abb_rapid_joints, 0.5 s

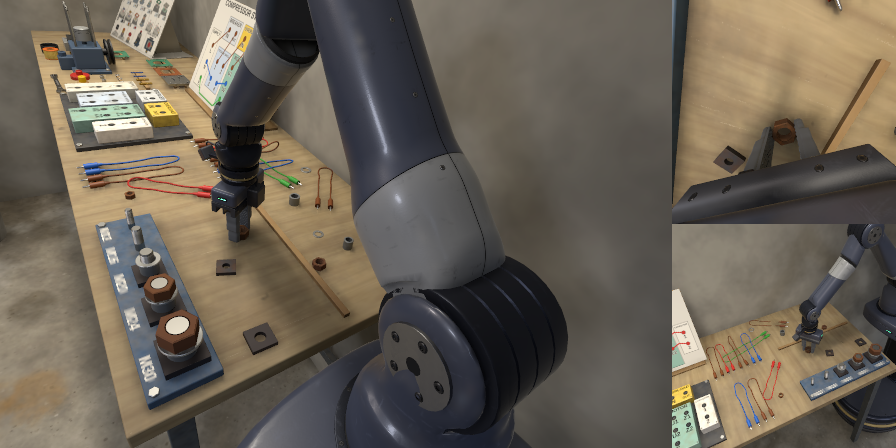R joints 7 51 86 0 42 -39, 533 -57 15, 1 0 -100, 53 -85 1, 31. Torso joints 550. Base. Camera 14 225 483, 55 -59 -59, -65 -75 15
MoveAbsJ [6.9,51.3,85.7,-0.1,42.2,-38.6], vmax, fine, tool0;
g_MoveTo 31.2;
Set_torso [549.6];
Set_base [0.0,0.0,0.0];

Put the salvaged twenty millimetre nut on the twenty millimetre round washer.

MoveAbsJ [6.9,50.8,85.7,-0.1,42.7,-38.5], vmax, fine, tool0;
g_MoveTo 0.0;
